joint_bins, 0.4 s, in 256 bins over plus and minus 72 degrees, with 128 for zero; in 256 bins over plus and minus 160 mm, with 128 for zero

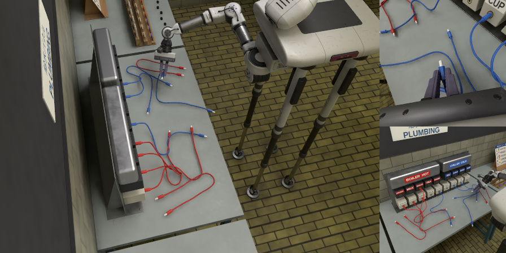R joints 91 107 -105 96 -33 61 -82, 679 -248 120, 27 58 -77, 91 -41 2, 12. Torso joints 664. Base. Camera 936 1148 1640, -17 -55 -82, -97 25 3

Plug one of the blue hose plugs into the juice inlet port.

119 131 116 118 127 96 163 1 128 128 128 128
